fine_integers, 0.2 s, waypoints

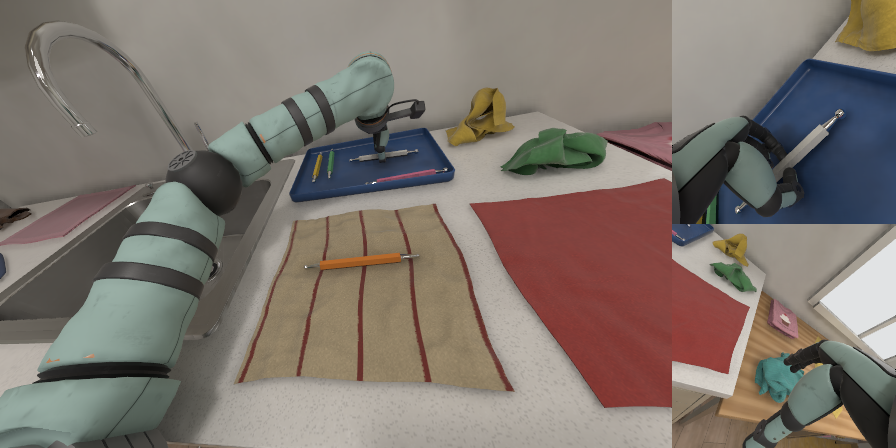R 437 -325 1085, 0 0 -100, 100 0 0, 81, tips 13 -10 103, 18 89 104, 3 90 105. L 755 249 911, 0 0 -100, -92 -40 0, 4, tips 15 -26 90, 16 -49 91, 5 -36 56. Base. Head 32 20. Camera 284 49 1156, 60 50 -63, 49 -85 -21
43689,-32514,108491,-22200,-22182,-10,8060,1260,-1033,10330,1784,8897,10429,338,8961,10529,75523,24873,91119,26255,-17201,49,365,1480,-2638,8976,1590,-4881,9101,538,-3644,5644,0,0,0,5575,3500

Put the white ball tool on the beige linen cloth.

43684,-32519,108485,-22205,-22186,-13,8060,1258,-1031,10331,1785,8896,10429,337,8961,10529,75530,24872,91124,26255,-17200,50,6,1480,-3038,8876,1590,-4481,9001,538,-3642,5498,1,-8,-4,5549,3524
